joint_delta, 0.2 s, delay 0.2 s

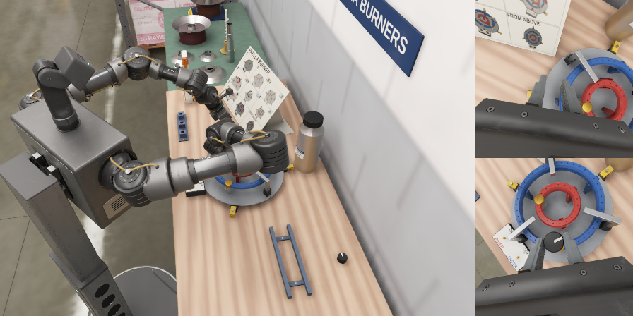R joints 102 42 -115 132 -57 -31 -31, 492 -216 1084, 46 20 -86, 39 -92 0, 34. L joints 96 -5 -118 62 -46 -3 -44, 698 -48 1068, 45 -22 -87, -44 -90 0, 27. Torso joints 879. Base. Camera -252 -913 2138, 53 46 -71, 65 -76 -1

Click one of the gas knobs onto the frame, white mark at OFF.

R480301504480471463637466 L499499499498501499500500 T501 B500500500
